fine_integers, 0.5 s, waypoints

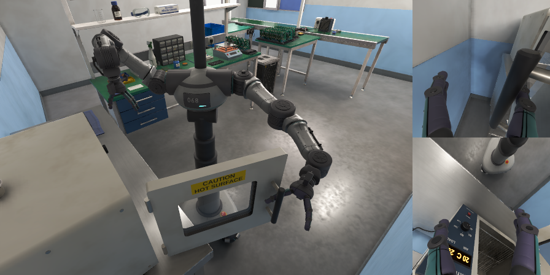R 271 -233 290, 0 0 -100, 0 100 0, 83, tips 0 -50 96, 8 49 97, -8 49 97. L 563 299 178, 81 -55 -21, -56 -83 1, 83, tips 0 53 95, 8 -49 97, -8 -49 97. Camera 879 166 641, -78 -14 -61, -14 99 -5
27141,-23265,28990,-49,31409,-9,8320,0,-4985,9609,760,4900,9687,-760,4900,9687,56276,29896,17799,20907,-6409,16892,8320,0,5309,9473,760,-4920,9691,-760,-4940,9703

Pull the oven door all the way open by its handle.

27152,-23310,28980,-48,31410,-3,8320,0,-4982,9610,760,4898,9688,-760,4898,9687,57435,30782,17761,21579,-5415,17415,8320,0,5009,9573,760,-4906,9706,-760,-4922,9719
